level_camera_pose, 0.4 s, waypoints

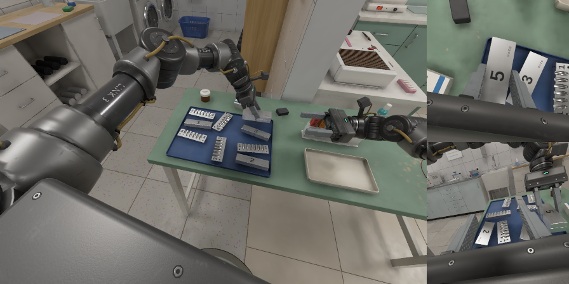R 307 402 408, -99 0 13, 13 0 99, 68. L 186 492 565, 53 84 -11, -21 0 -98, 39. Camera 564, 0 78 63, 100 0 0
R577601352401500513513500599068 L547623391553584489479500402039

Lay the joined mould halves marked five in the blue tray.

R577600352401500512512500599068 L547631391553584489480500402030
